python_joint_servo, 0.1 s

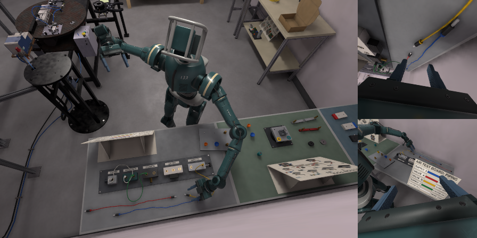R joints 62 79 -8 116 -49 87 -36, 331 -261 1361, 35 74 -58, 93 -19 32, 110. L joints 60 63 -76 57 129 -44 113, 593 464 944, 59 -41 -70, 58 81 1, 53. Torso joints 481. Base. Camera 744 440 2099, -41 -26 -88, -58 81 3
right.servo_j([1.083, 1.377, -0.136, 2.020, -0.851, 1.524, -0.621])
right.gripper.move(0.110)
left.servo_j([1.052, 1.101, -1.321, 1.002, 2.246, -0.767, 1.978])
left.gripper.move(0.053)
torso.move(0.481)
base.move(0.000, 0.000, 0.000)

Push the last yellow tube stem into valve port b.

right.servo_j([1.088, 1.373, -0.140, 2.019, -0.854, 1.526, -0.619])
left.servo_j([1.034, 1.068, -1.308, 0.949, 2.258, -0.790, 1.921])
left.gripper.move(0.028)
